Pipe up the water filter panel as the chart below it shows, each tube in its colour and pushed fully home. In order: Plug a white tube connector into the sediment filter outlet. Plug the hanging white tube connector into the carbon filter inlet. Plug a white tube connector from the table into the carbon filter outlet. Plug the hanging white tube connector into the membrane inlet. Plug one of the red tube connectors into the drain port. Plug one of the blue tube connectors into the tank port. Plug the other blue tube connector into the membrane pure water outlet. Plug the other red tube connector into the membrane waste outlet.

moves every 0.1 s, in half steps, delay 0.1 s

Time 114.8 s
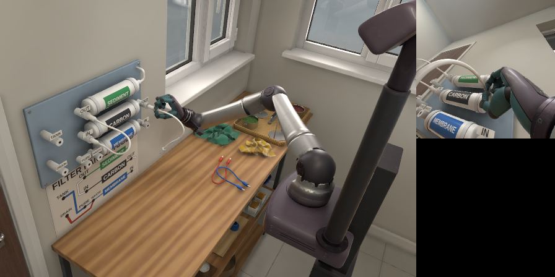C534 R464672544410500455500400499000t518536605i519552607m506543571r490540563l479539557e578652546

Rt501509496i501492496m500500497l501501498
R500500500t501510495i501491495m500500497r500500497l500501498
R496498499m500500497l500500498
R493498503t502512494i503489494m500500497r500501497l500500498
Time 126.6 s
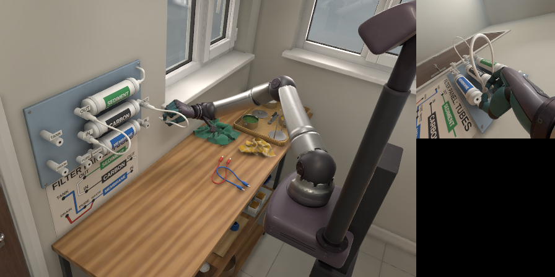C534 R473690551414540469476414456003t518533606i518558608m507545563r490542556l478541552e583641545

R470528460e477522501
R470526462e481524502
R472520471500498502500
R477512484
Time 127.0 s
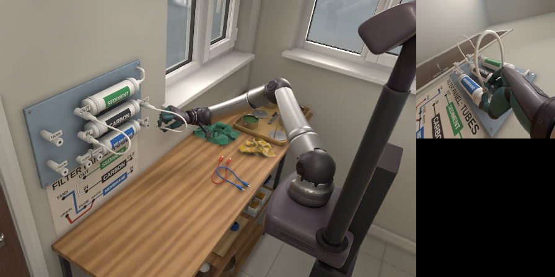C534 R468694545414540468477413456003t518533606i518558608m507545563r490542556l478541552e580644545

R482506496
R490502500
hold
R498498500
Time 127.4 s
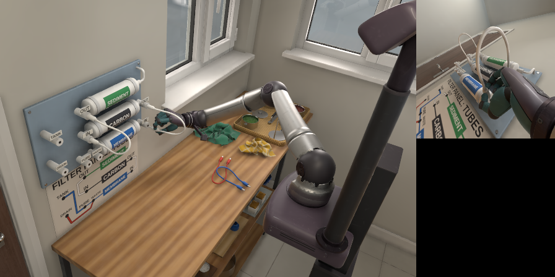C534 R464696544414539467478413456003t518533606i518558608m507545563r490542556l478541552e577647545

hold
hold
Rt501513493i503484489l500501499
R502498498
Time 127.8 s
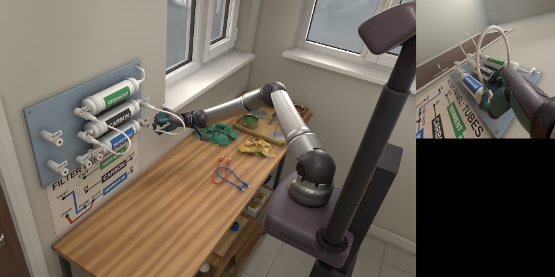C534 R464696544414539467478413456003t518533606i518558608m507545563r490542556l478541552e577648545

hold
hold
hold
hold
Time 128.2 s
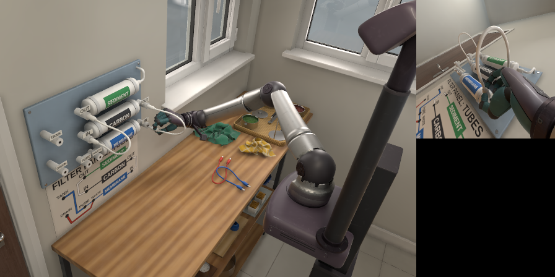C534 R464696544414539467478413456003t518533606i520557608m507545563r490543556l478542551e577648545

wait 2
R500498500
R500498502502500498500
R498498502
R498498502
R498498502
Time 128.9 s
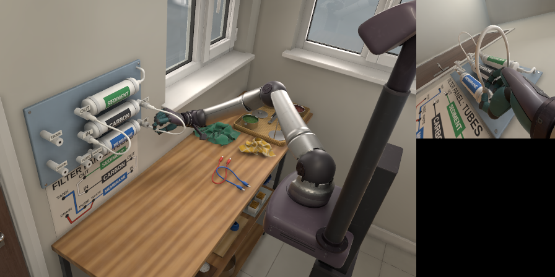C534 R464696544414540467477414455003t518533606i520557608m507545563r490543556l478542551e576647545

R498498502
R496498499
R496498499
R496498501t502513494
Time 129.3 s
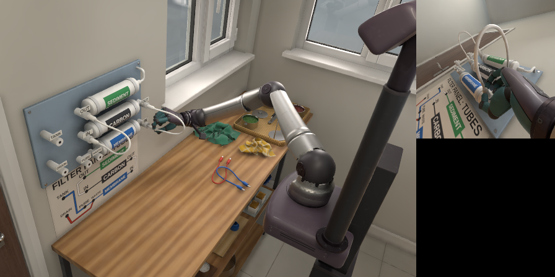C534 R463696545414540467477414455003t518533606i520557608m507545563r490543556l478542551e576648544

hold
hold
R498500500
hold
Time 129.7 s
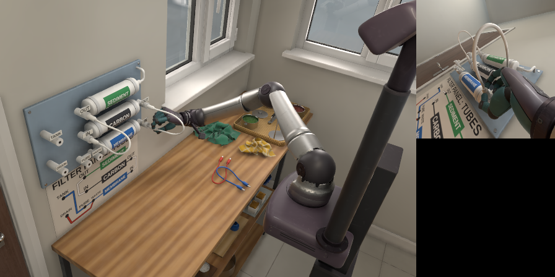C534 R462696545414540467477414455003t518533606i520557608m507545563r490543556l478542551e575648544

hold
R500498498500504500500t502516492i502483488
R498498500500508500500t503519490i503480485
R496498501500508500500t503520489
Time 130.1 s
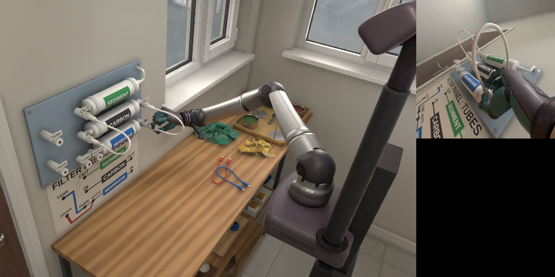C534 R462696545414540468477414455003t518533606i519557608m507545563r490543556l478542551e575648544

R495500503
R492500506
R490500510
R489502512
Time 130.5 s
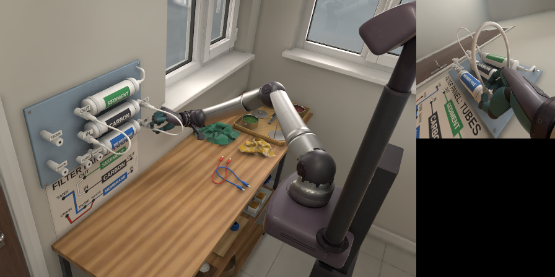C534 R461696545413540470476414456002t519534606i519557608m507545563r490543556l478542551e575648544

R490502510
R491500510
R491500510
R490500510
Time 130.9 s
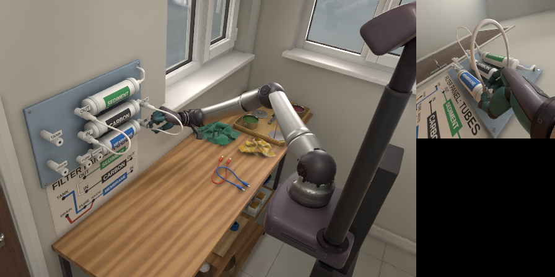C534 R460696546413540470476414456002t520534606i519557608m507545563r490543556l478542551e574649544

hold
R488502508
R488504509t500519491
Rt500520488i504480487
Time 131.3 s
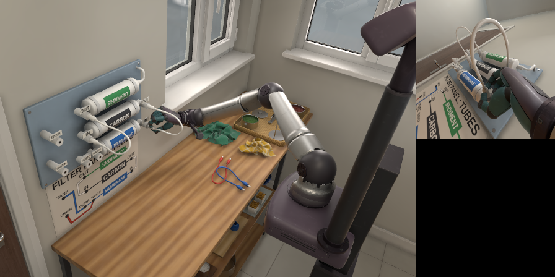C534 R460696546413540470476414456002t521534605i519557607m507545563r490543556l478542551e573649544

R489502512
hold
hold
hold
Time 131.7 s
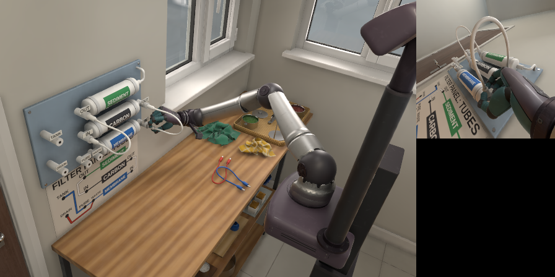C534 R459696546413540470476414456002t521535605i519558608m507545563r490543556l478542551e573649544

R500500502t499514493i503484491
R510498494t500505498i501494497
R510498494t500499500i500501500
R508498494t500496501i500503500
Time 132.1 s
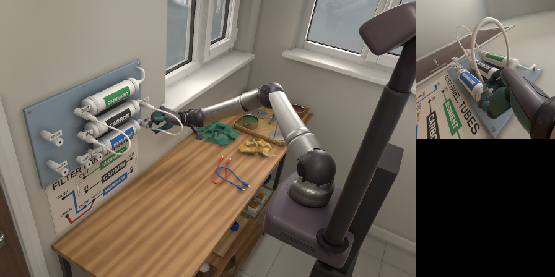C534 R460696546413540471475414456002t521534605i518558608m507545563r490543556l478542551e574648544

R508498494t501495500i500504499
R512496492t498492500i499508499m500499505r500500503l501498504
R516498491t497494501m500499506r500499504l500499503
R519500490498502500500t497498501i499504500m500500506r500498507l501498506
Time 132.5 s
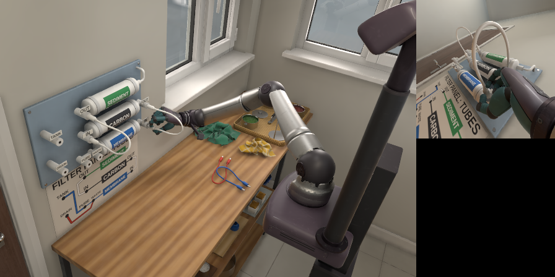C534 R461696546413540471475414456012t520527605i518565607m507544565r490542558l478541552e575647544

R519500490t498501501m500500506r500499504
R516500491m500500505r500500504l500500503
R512498494m500499504r500500502l500500502
Rr500499503l500500502
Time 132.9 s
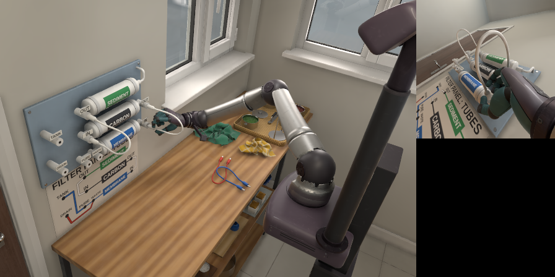C534 R464696544413540471475413457013t518527607i517567607m507544573r490541563l478540557e577646544

R503498497r500500502
Rr500500502
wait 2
R500498498502498498500t500505500i501495500
hold
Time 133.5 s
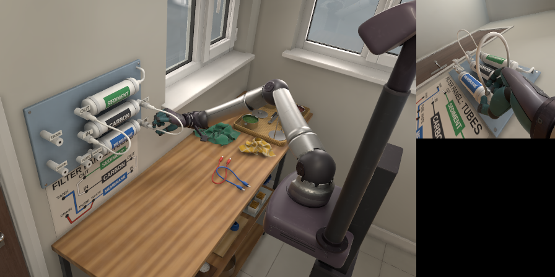C534 R464696544413540471475413457013t518527607i517567607m507543574r490541566l478540559e578645544

Ri500495500
R503500497502498500500i500495500
Ri500495501
Rt500497500i501495500
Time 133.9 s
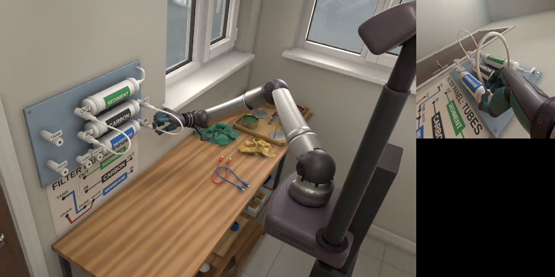C534 R464696544413541471475414456004t518532607i518560608m507543574r490541566l478540559e577645544

Rt500496500i501495500
Ri501495500
Ri501495500
Rt500502499i500499499
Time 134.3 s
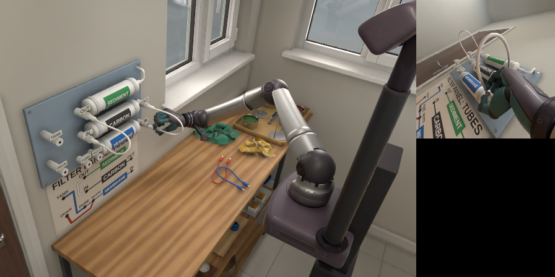C534 R464696544414541470475414455005t518529607i519555608m507543574r490541566l478540559e577645544

Rt501508497i501495496m500500499r500500498l501500499
Rt501513494i502491492m500500497r500500497l500500497
Rt502516493i503487491l501500497
Rt501513494i502488493m500500497r500500497
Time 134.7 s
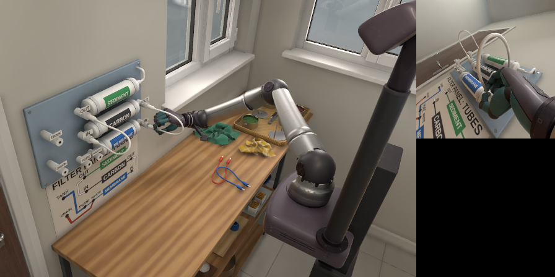C534 R464696544414541470475414455000t518535604i519552606m507543572r490541564l479540557e577645544

R502498500t501509496i502490495m500500497r500500497l501501498
Rt501509496m500500497l500500498
R500498500t501512494i502487493m500500497r500500497l500500498
R496500501498502500500t501515492i503484490m500500497r500500497l500500498
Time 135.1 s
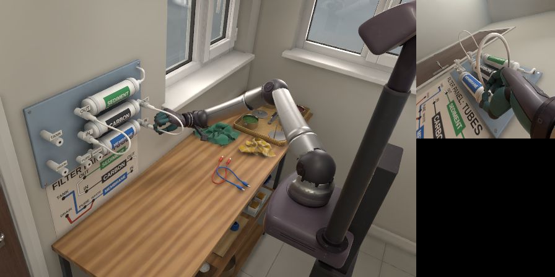C534 R464696544414541470475414455000t518536605i519552607m507543568r490540561l479540555e577645544

R491500502t502517490i504483488m500500497l500501498e499514504
R488500506498502502500t502520488i504481486m500500497r500501497l500501498e495516503
R488500509i504481487e489516502
R486500509t502519489m500501498l500501499e488512499
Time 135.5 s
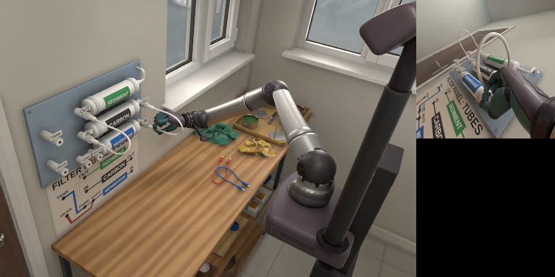C534 R464696544413540470475414456000t518536604i519552606m507544565r491541558l479541552e578646545

R485500511r499501499l500501499
R485498511m500501499
R488498509r499501499
R488496508r500501499
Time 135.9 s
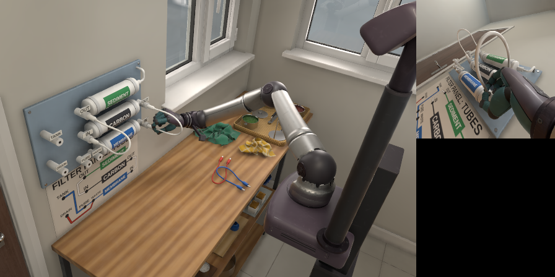C534 R463696544413540470475413457000t518536604i520552606m507545563r490542557l478542551e576647545

R486498507
R484500509
hold
R485500511
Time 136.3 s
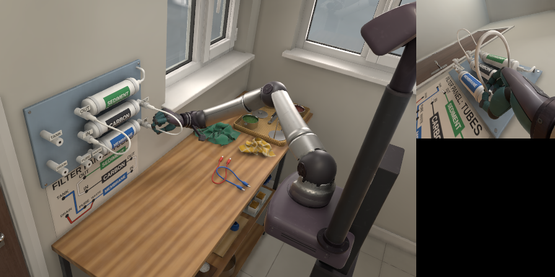C534 R462696544413540470475413457000t518536604i520552606m507545563r490543556l478542551e576648544

Rt502519490
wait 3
R495498505t502516495i503484493m500500501r500500501l500500501
R502498498t502502510i499501510m500499505r500500503
R508498494t498481519i496523518m499501507r500498508l500499504
R506500491t495470517i496537516m499499509r500499506l501498505
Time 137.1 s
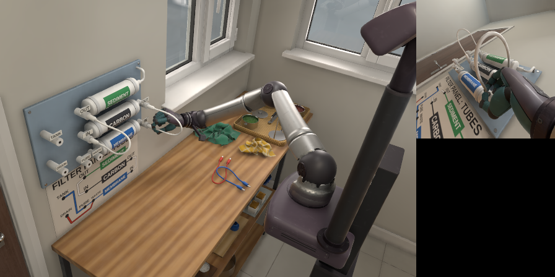C534 R463696544413540471475413457000t518535607i519552609m507544564r490543557l478542552e577647545

Rt498470510i497537508m500499507
R508498494t498482503i499520502r500500502l500499502
R518492504500500498500i500506500m500500502r500500502l500500502
R525490516502502498500i500499500
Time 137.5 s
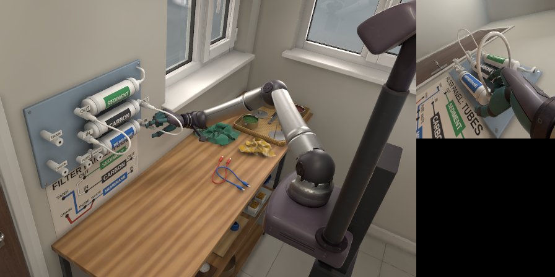C534 R463696544413540471475413457047t515505624i515591625m506543574r490541563l478540556e577646545

R540490530504510493500r500500502
R553496539507516489500r500499501l500500501e551464501
R567508546510526484500r500499501
R573520549513532480500
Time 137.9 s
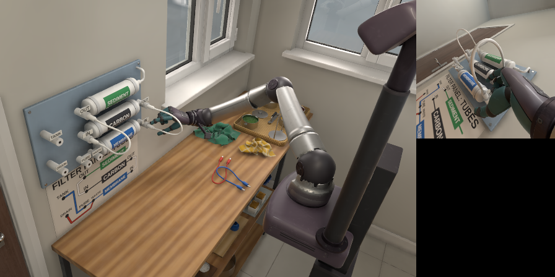C534 R469695548413543476470415456049t515503625i515590625m506543575r490541566l478540558e582641545

R575530548516536477500l501499501
R572536545516538475500
R570540545514538474500
R568542544514538474500e553462485
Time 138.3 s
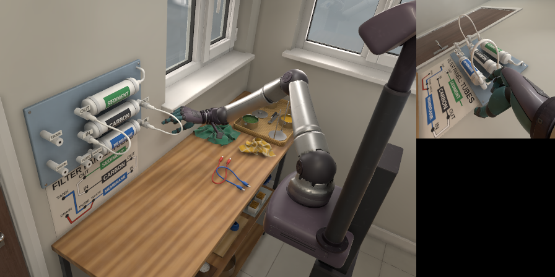C534 R481700557417555497451423458049t515503625i515590625m506543575r490540566l479539559e594633543

R569546547512538472500e548470486
R569550547512538472500
R571556547511538472500
R573562549511538472500
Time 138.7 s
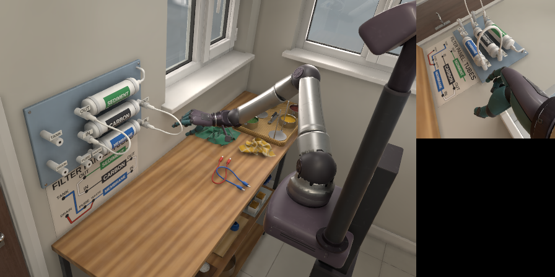C534 R493709566428567519431435466049t515503625i515590625m506543575r490540566l479539559e602627540

R576568554509538469500
R575572556509536469500
R574572556509536469500
R569570550509536469500
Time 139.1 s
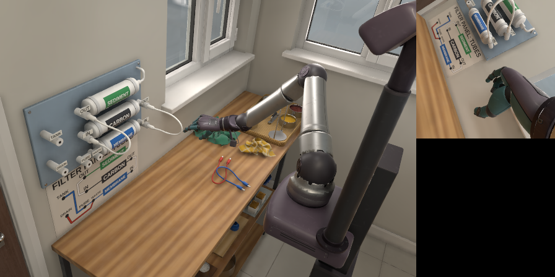C534 R507721576447576537415450480049t515503625i515590625m506543575r490540566l479539559e607625539

R563566547511536470500
R558564542511534468500
R552560541513534468500
R548556540515536469500
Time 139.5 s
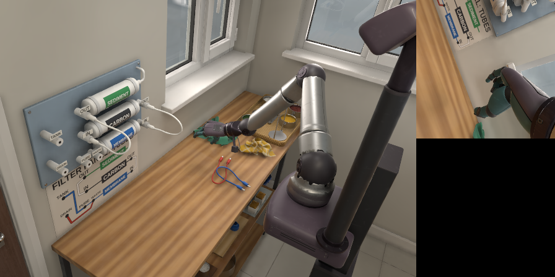C534 R519733586470581550406467497049t515503625i515590625m506543575r490540566l479539559e604626540

R546554539517536469500
R544554541517536469500
R544558541517536471500
R544564543517536471500
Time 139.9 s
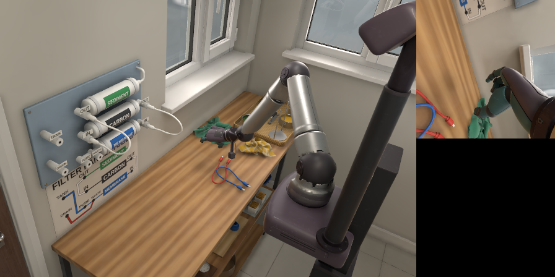C534 R528743593496580560402484515049t515503625i515590625m506543575r490540566l479539559e588625538

R541574544516532473500e397556495
R535578543516526477500
R527572535512518484500
R517558524508510492500
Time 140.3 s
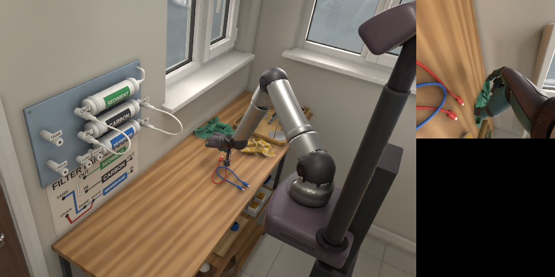C534 R536755600520574564405497532049t515503625i515590625m506543575r490540566l479539559e571633538

R509536512
R505520505502502498500
R502508502
R500504500
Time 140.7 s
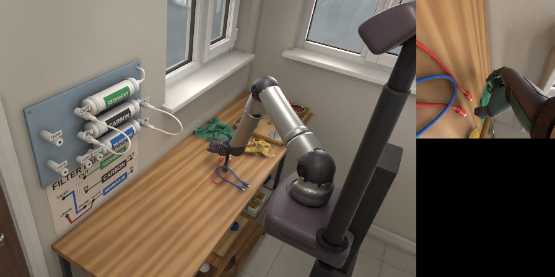C534 R539763604526571566407500536049t515503625i515590625m506543575r490540566l479539559e566640539

hold
hold
hold
R496510501
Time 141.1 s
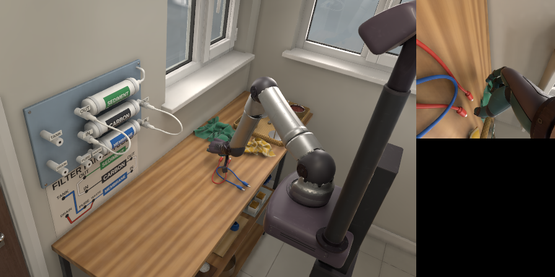C534 R539764604526571566407500537049t515503625i515590625m506543575r490540566l479539559e566641539

R489522502
R487536501
R492542500
R510538494
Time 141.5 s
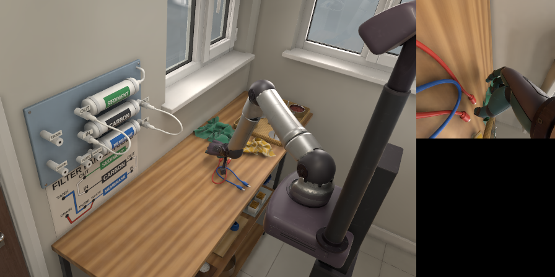C534 R537768604526571566407500537049t515503625i515590625m506543575r490540566l479539559e564644539

R527526488
R534512485
R532504487
R523500491
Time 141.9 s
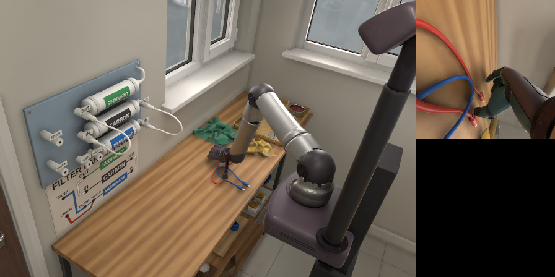C534 R541773603526571566407500537048t515503625i515590625m506543575r490540566l479539559e565649541

R513498495
hold
R503498497500502500500
hold
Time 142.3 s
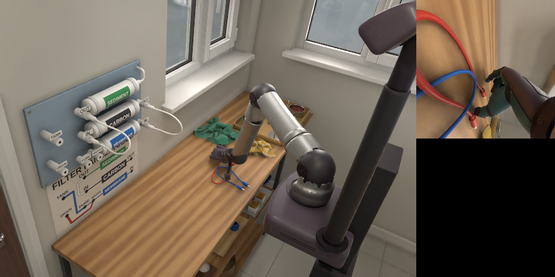C534 R543773602526571566407500537048t515503625i515590625m506543575r490540566l479539559e566648541

hold
hold
hold
hold
hold
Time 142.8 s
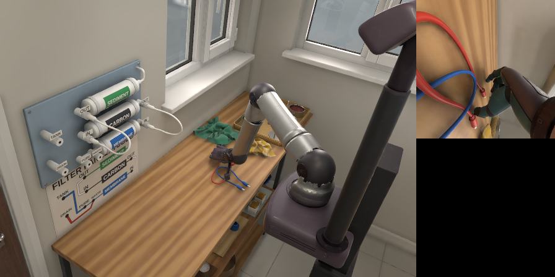C534 R543773602527571566407500537048t515503625i515590625m506543575r490540566l479539559e566648541

hold
hold
R502500502t501502497i500495492
R503500507t500504495
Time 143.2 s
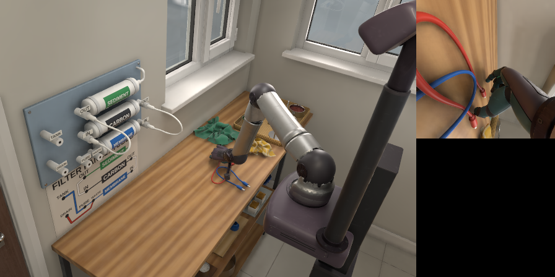C534 R543773602527571566407500537048t515503625i515590625m506543575r490540566l479539559e566648541

R504498511t500505492i500496492
R504498511t500503493i500496492
R502498511t500505491i500495493e515504507
R502500511t500505491i500495492e515506507
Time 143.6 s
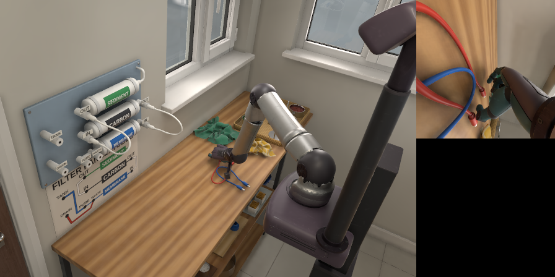C534 R543773604527571566407500537038t515509616i515582613m506543575r490540566l479539559e567649541

R502502511t500506492i501496496e511508507
R502506509500498502500t501505495i501496498e505514505
R503508507t501504497i501496499e500510502
R503510505t501504499i501495500e500512502
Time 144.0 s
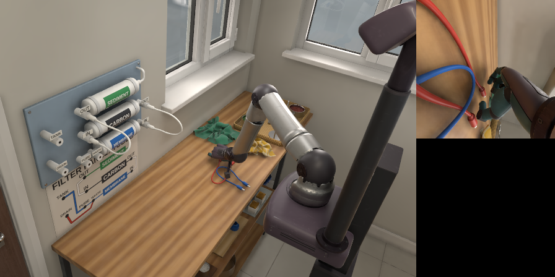C534 R543774606526571566407500537029t516516607i516576608m506543575r490540566l479539559e569650542

R502508500t501505500i501495500e500512502
R500508498i500495500e500512502
R500506498t500504500i500495500e500510502
R500506498i500495500e500508502
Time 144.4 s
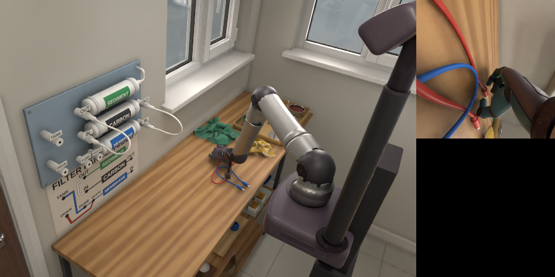C534 R543776606525571566407500537021t517521607i517570608m506543575r490540566l479539559e569652543

Ri501495500e500508502
Rt501503500i501495500
Rt501504500i501495500
Rt501504500i500495500
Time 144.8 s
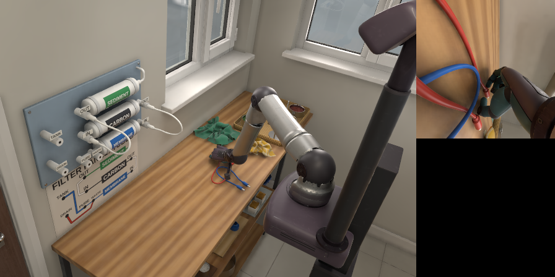C534 R543776606525571566407500537015t517524607i518565608m506543575r490540566l479539559e569653543

Rt500504500i500495500
Rt500504500i500495500
Rt501504500i501495500
Rt501504500i501495500
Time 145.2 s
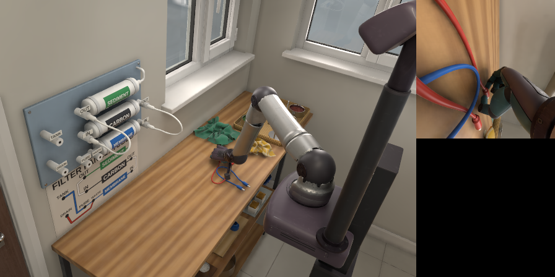C534 R543776606525571566407499537007t517529607i518559608m506543574r490540566l479539559e569653543

Rt501504500i501495500
R502500498t500502498i500498498
Rt501506496i501494495m500500497r500500497l500500498
Rt501511494i502489493
Rt501507497i502492496m500500497r500500497l501500497
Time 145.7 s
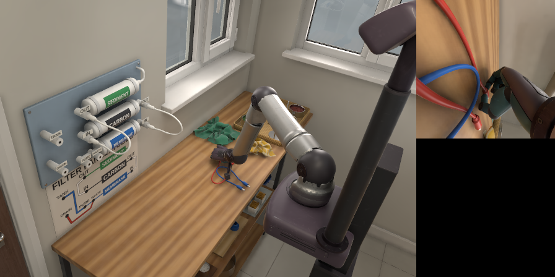C534 R543776606525571566407500537004t517532606i518558608m506543574r490540566l479539559e569653543

Rt501507496i502490495m500500497r500500497
Rt501508495i502489494m500500497r500500497l501501498
Rt501510495i502488493m500500497r500500497l500500498
Rm500500497r500500497l500500498
